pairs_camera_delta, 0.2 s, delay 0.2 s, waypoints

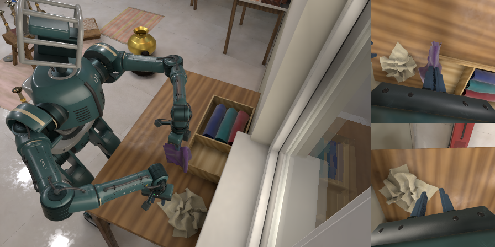R -109 308 1026, -7 65 76, -98 -18 7, 31. L -32 98 1097, -6 65 76, 39 -68 62, 3. Base. Camera 1102, 6 -65 -76

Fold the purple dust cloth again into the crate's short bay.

R: position x=+0 y=+0 z=+0 rotation rx=-0.2 ry=-0.4 rz=-0.6 | L: position x=+3 y=+3 z=-2 rotation rx=+0.0 ry=+0.1 rz=+0.2 grip=+1 | base forward=+0 left=+0 turn_left=+0.0
